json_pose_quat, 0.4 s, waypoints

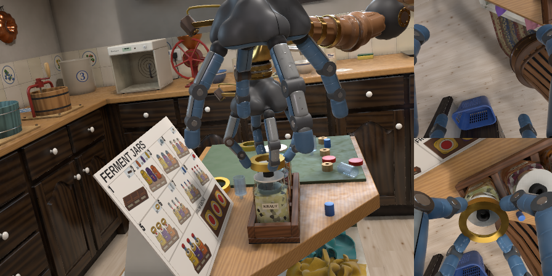R 611 -110 183, 0 0 -100, -99 12 0, 72, tips 0 -45 178, 47 0 178, 0 46 179, -45 0 179. L 711 192 345, 0 0 -100, 0 -100 0, 195, tips 0 110 179, 110 0 179, 0 -110 179, -110 0 179. Base. Camera 912 736 491, -19 -94 -26, -96 24 -14
{"right": {"position": [0.611, -0.110, 0.183], "rotation": [0.001, -0.664, 0.747, -0.001], "gripper": 0.072, "thumb": [0.000, -0.045, 0.178], "index": [0.047, 0.000, 0.178], "middle": [0.000, 0.046, 0.179], "ring": [-0.045, 0.000, 0.179]}, "left": {"position": [0.711, 0.192, 0.345], "rotation": [0.001, -1.000, 0.000, 0.001], "gripper": 0.195, "thumb": [0.000, 0.110, 0.179], "index": [0.110, 0.000, 0.179], "middle": [0.000, -0.110, 0.179], "ring": [-0.110, 0.000, 0.179]}, "base": [0.000, 0.000, 0.000]}

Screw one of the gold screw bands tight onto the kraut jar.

{"right": {"position": [0.612, -0.110, 0.179], "rotation": [0.001, -0.666, 0.746, 0.001], "gripper": 0.058, "thumb": [0.000, -0.034, 0.175], "index": [0.030, 0.000, 0.173], "middle": [0.000, 0.028, 0.173], "ring": [-0.027, 0.000, 0.172]}, "left": {"position": [0.711, 0.193, 0.345]}}
